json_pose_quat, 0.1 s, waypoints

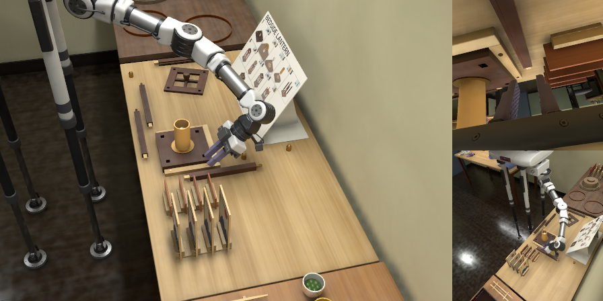R 551 -494 81, -71 -2 -71, 1 -100 1, 27. Base. Camera 297 -1649 1275, 18 69 -70, 97 -23 2
{"arm": {"position": [0.551, -0.494, 0.081], "rotation": [0.006, 0.924, 0.005, -0.382], "gripper": 0.027}, "base": [0.000, 0.000, 0.000]}

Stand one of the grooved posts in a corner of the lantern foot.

{"arm": {"position": [0.552, -0.493, 0.066], "rotation": [0.007, 0.924, 0.007, -0.382]}, "base": [0.000, 0.001, 0.000]}
